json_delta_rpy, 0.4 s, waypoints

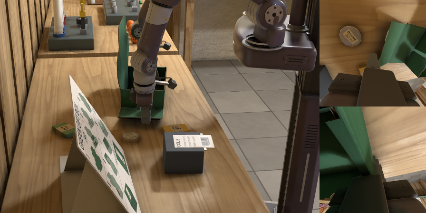R 444 -118 821, -34 -4 -94, 11 -99 1, 13. L 417 294 846, 0 -22 -98, 11 -97 22, 0. Base. Camera 158 1744 1568, 13 -90 -42, -99 -16 2

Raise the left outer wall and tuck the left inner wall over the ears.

{"right": {"position": {"x": -2.0, "y": -1.6, "z": -4.2}, "rotation": {"roll": -0.7, "pitch": 1.9, "yaw": 0.6}, "grip": 0.09}, "left": {"position": {"x": 0.6, "y": -1.1, "z": -17.4}, "rotation": {"roll": 0.4, "pitch": -0.2, "yaw": -0.5}}, "base": {"forward": 0.1, "left": 0.0, "turn_left": 0.0}}
